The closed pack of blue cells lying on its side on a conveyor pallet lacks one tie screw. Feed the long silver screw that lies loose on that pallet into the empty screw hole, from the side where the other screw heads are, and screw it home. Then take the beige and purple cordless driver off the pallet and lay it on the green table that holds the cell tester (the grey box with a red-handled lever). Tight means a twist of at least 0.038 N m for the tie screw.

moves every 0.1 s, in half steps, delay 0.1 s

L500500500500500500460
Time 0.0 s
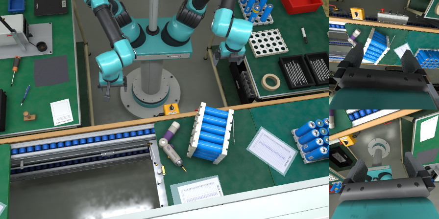C565 R460777399500600500400500491094 L584754424500600500600500509094

R500502498502500496500 L502506498500496506460
R498508496505502488500 L506514494499492516460
R499514492508502476500 L513528489498484528460
R497518490510504465500 L517540483497474542460
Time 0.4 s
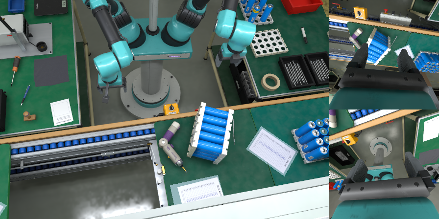C565 R460779398509600503401509492094 L585757423489599499598511516065

R495522486511504459500 L521548477497466550465
R495522484509504456500 L521548477495462552500
R497522484507506454500 L523548477495460550500
R495522484503506454500 L526546476497460550500
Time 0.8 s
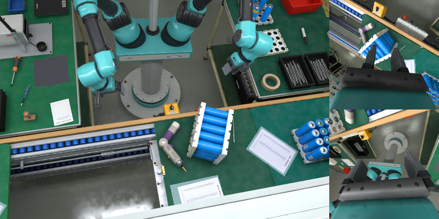C565 R459783396536593509407537496094 L589766418458590490582543537033

R493522482501508454500 L528548474497458548500
R493520480501510454500 L528548474497456546500
R493520482499510454500 L530546474497454544500
R491520479495512456500 L532548474499452544500
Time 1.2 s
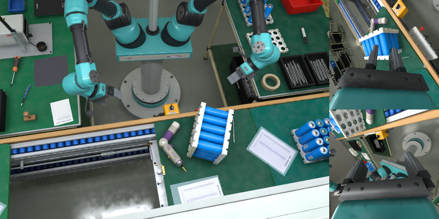C565 R458788392567574506425567502094 L595777413435570470546567558030

R491520479495514458500 L532546474501450542500
R491520479495516458500 L532548474501450540500
R489520479493518457500 L534550474504450538500
R489520479491522459500 L538550474506448538500
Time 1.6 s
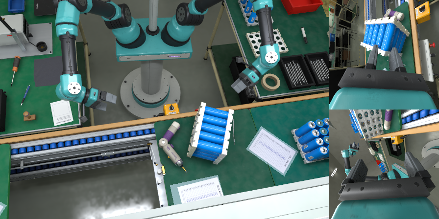C565 R456792387587549494451587505094 L602788407433550445499574567030

R489518479492522463500 L536550474508448537500
R489516481494520468500 L536552476508448535500
R491514485496516476500 L536554476510448535500
R495508492495512486500 L534558476514448535500
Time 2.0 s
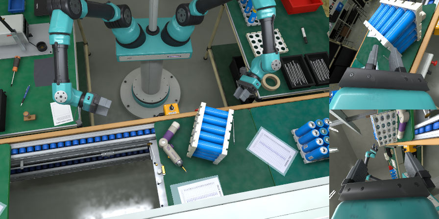C565 R454796383594524478476597506094 L610799402447537423454563562030

R496504496499506492500 L527560478516448535500
L525564480518448535500
R500500500500500500500 L519564481520450533500
L515568481522452533500
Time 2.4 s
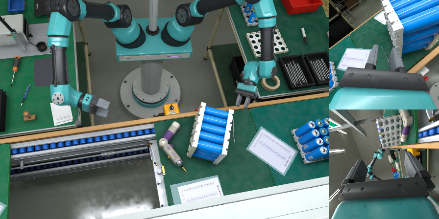C565 R453797382595519473482598505094 L616813397471537412419539543030

L509572483524454534500
L505576484526454534500
L501576486526460530500
L499576486521472523500
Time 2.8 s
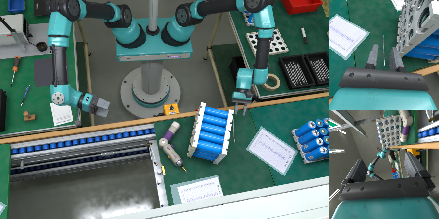C565 R453797382594519473481598505094 L618829393491550414402510516030

L497566488515484515500
L499546492508494506500
L498524496
hold
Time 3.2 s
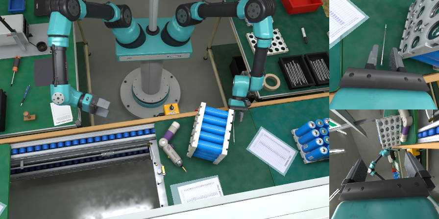C565 R453797382594519473481598505094 L617841391495557418400500506030

hold
hold
hold
L500500500502500500494
L500506500
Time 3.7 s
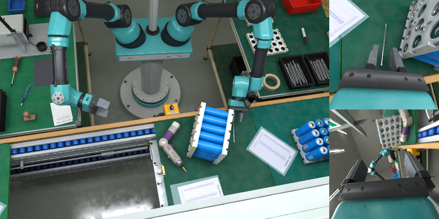C565 R453797382594519473481598505094 L617842391495557418400500506030

L500510498
L500512498
L498510498
L498510498
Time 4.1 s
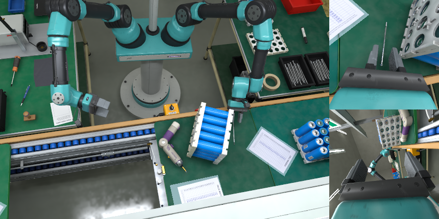C565 R453797382594519473481598505094 L617844391495558418400500506024

L498510498
L500512500
L500512500502502500500
L500510500
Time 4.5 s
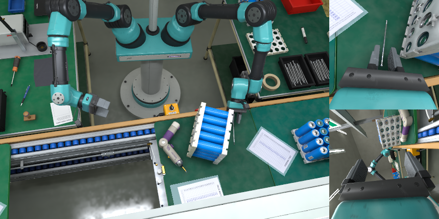C565 R453797382594519473481598505094 L617846391495558419400500506024

L500510500500500500500
L500512500
L500510500
L500510500
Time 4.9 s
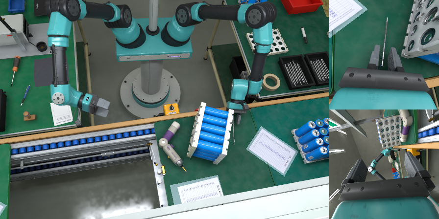C565 R453797382594519473481598505094 L617848391494558419400500507024

L500510500
L500506500
L500500500
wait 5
L500500500500500500476
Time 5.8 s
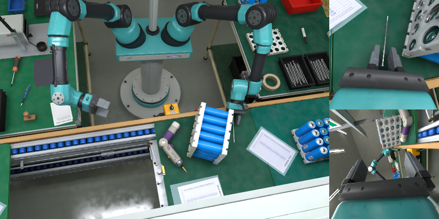C565 R453797382594519473481598505094 L617849391494558419400500507024

hold
hold
hold
hold
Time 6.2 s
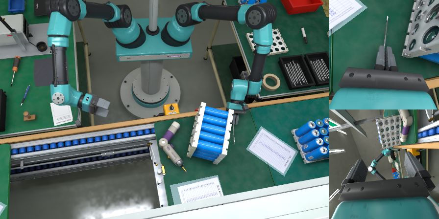C565 R453797382594519473481598505094 L617849391494558419400500507003

hold
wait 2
L502480498496500498500
L506454498494500496500
L510420497490498493500
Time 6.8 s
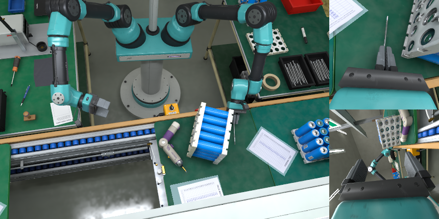C565 R453797382594519473481598505094 L617844390495556418400502507003

L514396495485498491500
L516382495483498489500
L516380495483498489500
L514376495481498489500
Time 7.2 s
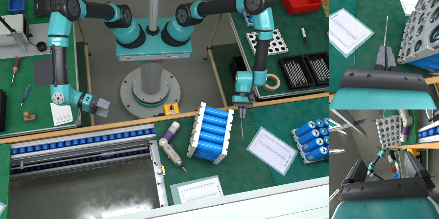C565 R453797382594519473481598505094 L621820389501546411401510504003

L514380495481498491500
L508380495483498491500
L495384492488496495500
L463400486503490510500
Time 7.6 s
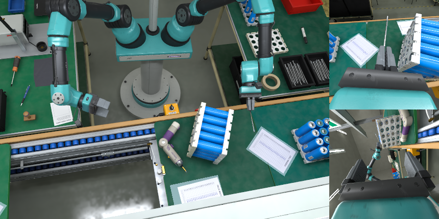C565 R453797382594519473481598505094 L622797388505536407401516502003

L437428482519486521500
L443460486519488517500
L466486494511494509500
L476498496506498506500
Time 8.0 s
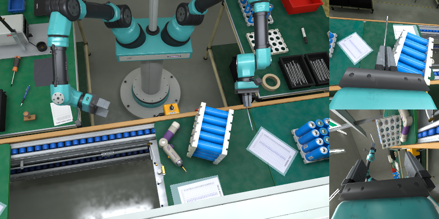C565 R453797382594519473481598505094 L612784385508546412400506494003

L476500496504498506500
L474500494504498504500
L476498494506496502500
L480498495506496504500
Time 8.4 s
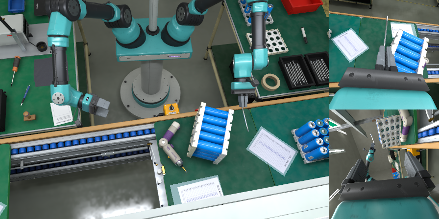C565 R453797382594519473481598505094 L607784384507550414400502493003

L482500497504498504500
L488500497
hold
hold
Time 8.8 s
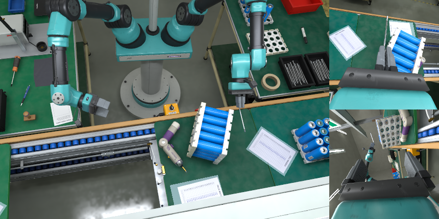C565 R453797382594519473481598505094 L604783383507552415400500492003

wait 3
L498500500
hold
hold
L500500500500498500500
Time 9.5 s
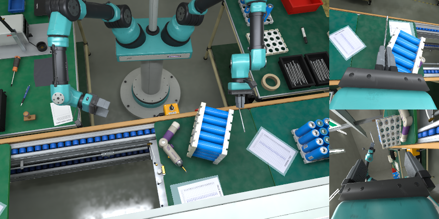C565 R453797382594519473481598505094 L604783383507552415400500492003

hold
L498500500
L484500497504498502500
L466498492508496504500
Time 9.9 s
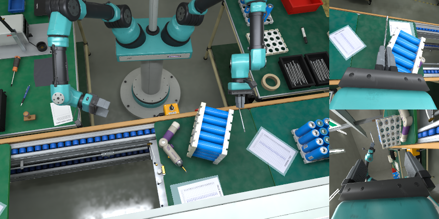C565 R453797382594519473481598505094 L603783383507553415400500492003

L439498486515492509500
L413496480521488513500
L397494475523484513500
L395494475521480511500
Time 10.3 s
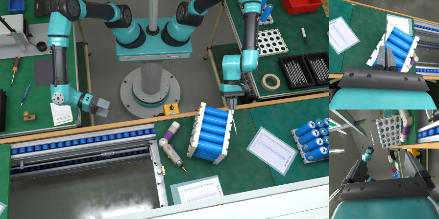C565 R453797382594519473481598505094 L591783381508561422401495486003

L395498475520476507500
L399502478518472503500
L397508475516468501500
L399514478512464499500
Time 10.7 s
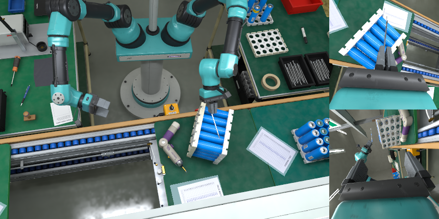C565 R453797382594519473481598505094 L566782375520574436407493464003

L399522478510462495500
L403528480506460492500
L405532480501458490500
L405534482497456488500
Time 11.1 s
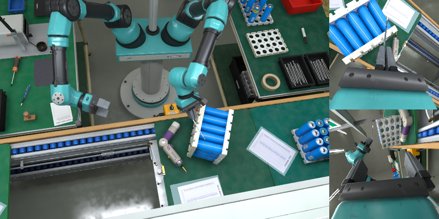C565 R453797382594519473481598505094 L545787370540576449421500438003

L413534482493454488500
L423532483489454487500
L439534486487456487500
L452540491485458485500
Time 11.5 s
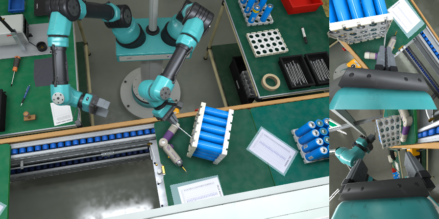C565 R453797382594519473481598505094 L527794367563568462447501415003

L464548494485460485500
L472552494485462487500
L488562493495476490500
L500574496504490492500
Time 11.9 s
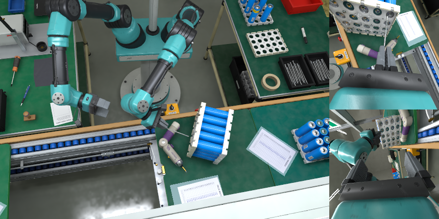C565 R453797382594519473481598505094 L519805365578557476474495404003

L508560499508498495500
L506538498506500498500
L504518498
hold
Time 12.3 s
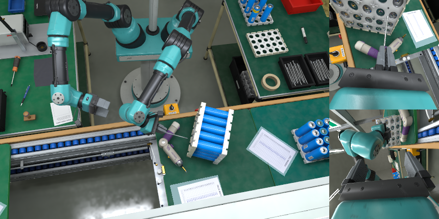C565 R453797382594519473481598505094 L520815365581556480476500403003

hold
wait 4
L502500500
hold
hold
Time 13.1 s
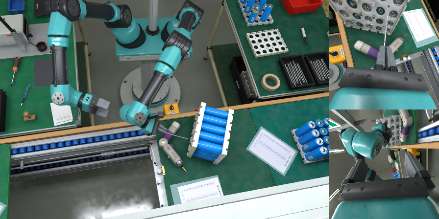C565 R453797382594519473481598505094 L521816365580556480476500403003

hold
L506498498
L512494497
L516492497
L518492497
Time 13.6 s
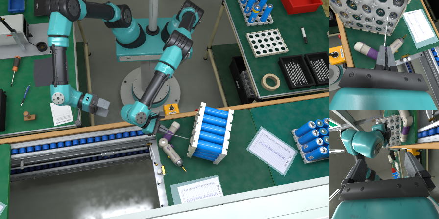C565 R453797382594519473481598505094 L522816364580556480476500403003

L518494497
L514496499
L508498499
L506498498
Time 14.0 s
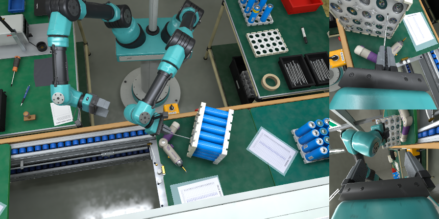C565 R453797382594519473481598505094 L526814364580556480476500403003

hold
hold
hold
L500498500
L500498500500502498500
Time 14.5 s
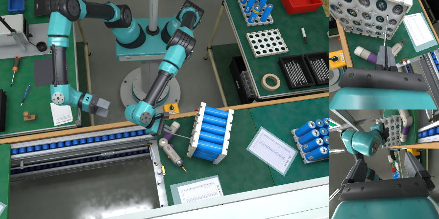C565 R453797382594519473481598505094 L527814364580556480476500403003

L502500498
L504502498
L508504499
L508504497
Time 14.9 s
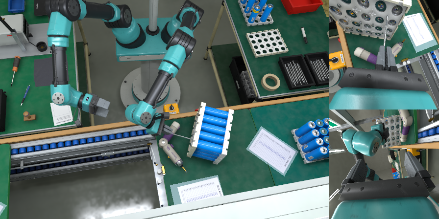C565 R453797382594519473481598505094 L527814363581555479475501403003

L508504497
L508500499
L510498499
L500500500
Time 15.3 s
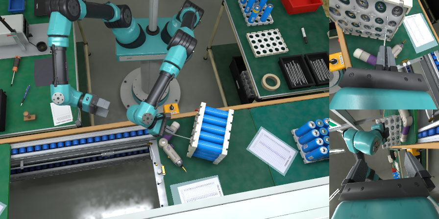C565 R453797382594519473481598505094 L529815363580556479475501403003

hold
hold
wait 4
L500498500
L502498500
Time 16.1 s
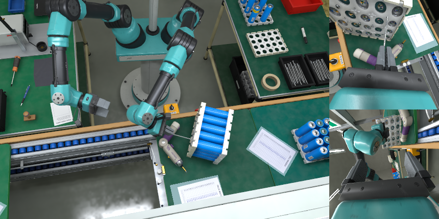C565 R453797382594519473481598505094 L529815363581555479475501403003

L506500500
L508500499
L508500497
L508500497
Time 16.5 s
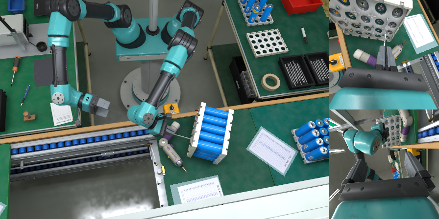C565 R453797382594519473481598505094 L530815363581555479475501403003

hold
hold
hold
L508500499
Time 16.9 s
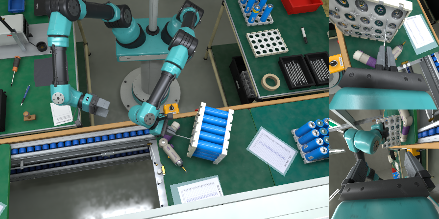C565 R453797382594519473481598505094 L531815362581555479475501403003

L518500495
L531500492
L541500491
L547500489
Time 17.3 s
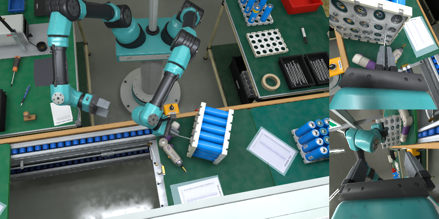C565 R453797382594519473481598505094 L536815361581555479475501403003

L547500489
L547500487
L545498487
L541498489
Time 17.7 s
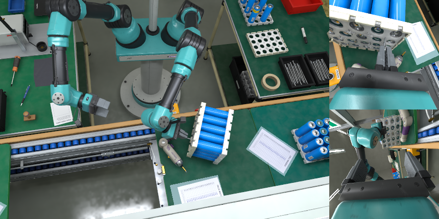C565 R453797382594519473481598505094 L546815358581555479475501403003

L537500490
L524500494
L514500497
L508498499
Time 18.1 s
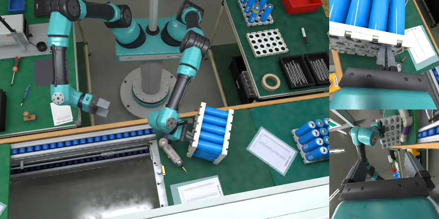C565 R453797382594519473481598505094 L553815357581556479475501403003

L502500500500500500517
hold
hold
hold
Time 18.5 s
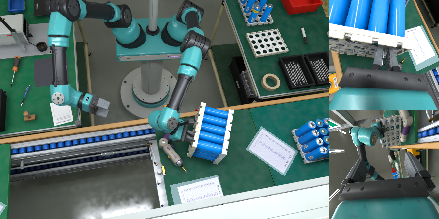C565 R453797382594519473481598505094 L553815357581556479475501403020

hold
L500500500
hold
hold
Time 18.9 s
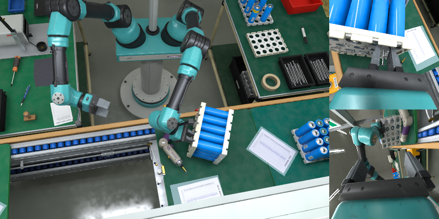C565 R453797382594519473481598505094 L553815357581556479475501403020

R500500500500500500460 L490482501
R500500500500500500460 L478462505
R500500500500500500460 L472430506
R504500498500500500460 L478404507
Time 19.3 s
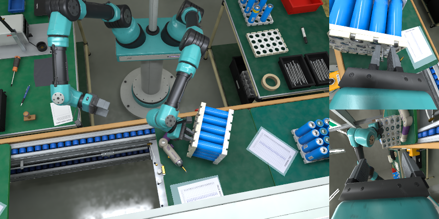C565 R453797382594519473481598505077 L550809357581556479475501403020

R518504497500500500460 L496388504500504500500
R539508490500500500460 L518390501500508500500
R569514482 L545404511500516500500
R594518476 L566420526500524500500
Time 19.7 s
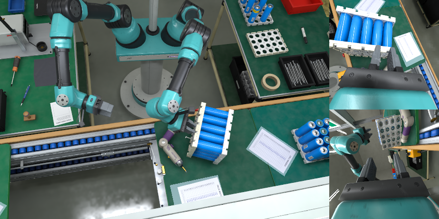C565 R459798380594519473481598505041 L551785358579556476470501405020

R606520475500498500500 L586444542500526500500
R608520475 L593464552500524500500
R610522475 L599474554500524500500
R608522475 L595474556500524500500
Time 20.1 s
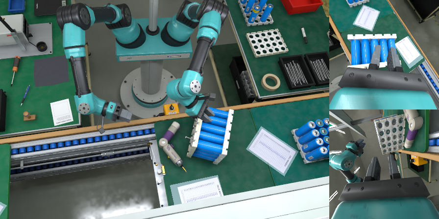C565 R482803375595519475481598505024 L570774367573556461453501412020

R608522473500500500500 L595474556500524500500
R608520473 L597474556500524500500
R608520473 L597474556500524500500
R606520475500498500500 L593474554500524500500
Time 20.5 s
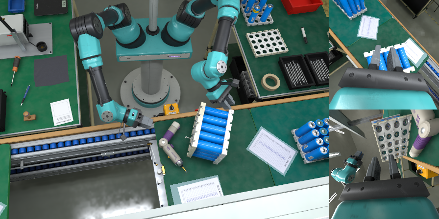C565 R506807369595519475481598505024 L591769379565556448437501422020

R608522475 L587474550500522500500
R608522473 L573478543500518500500
R598518474500500498500 L552486531500512500500
R581516479 L531492518500508500500
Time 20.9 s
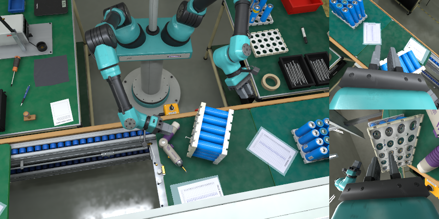C565 R530812363595519476481598505024 L608764389556556439426501432020

R555512485 L514496507
R535506492 L504498502
R514502495
hold
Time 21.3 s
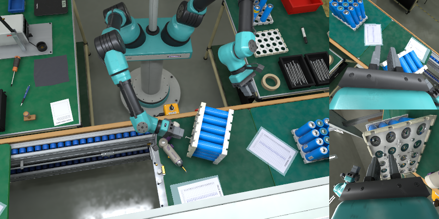C565 R541814360595519477482598505024 L611763391555556438425501434020

hold
hold
hold
R504502494
R511504489500502502500
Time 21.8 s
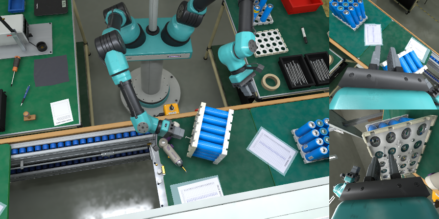C565 R541814360595519476482598505024 L611763391555556438425501434020

R515506487
R517506491500502500500
R514506493
R510502497
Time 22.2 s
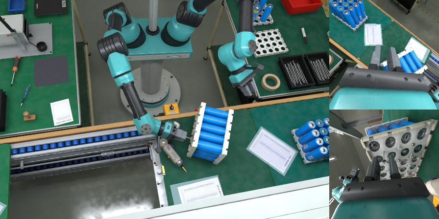C565 R544816357595519475481598505024 L611763391555556438425501434020

hold
hold
R500500500500500500476
hold
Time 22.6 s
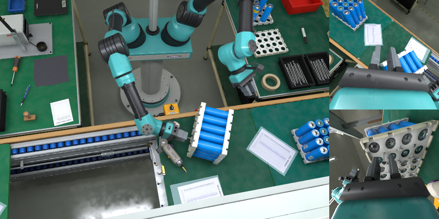C565 R545816357595519475481598505024 L611763391555556438425501434020

hold
hold
hold
hold
